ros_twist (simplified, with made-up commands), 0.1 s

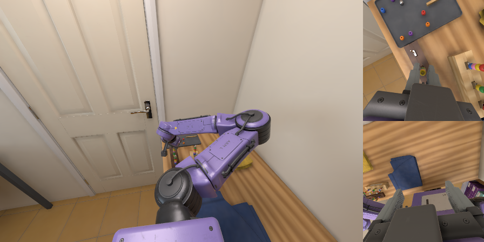R 355 47 496, 0 0 -100, 0 -100 0, 94. L 73 612 115, 17 39 -91, 83 -55 -8, 19. Base. Head 84 33. Camera 59 89 636, 9 83 -55, 99 -10 0

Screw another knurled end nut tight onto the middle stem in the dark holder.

right_twist: {linear: {x: 0.000, y: 0.000, z: 0.000}, angular: {x: 0.00, y: 0.00, z: 0.00}}
right_gripper: {position: 0.094}
left_twist: {linear: {x: 0.006, y: 0.162, z: 0.068}, angular: {x: -0.21, y: 0.02, z: 0.38}}
left_gripper: {position: 0.019}
cmd_vel: {linear: {x: 0.000, y: 0.000}, angular: {z: 0.00}}
head: {pan: 0.00, tilt: 0.00}
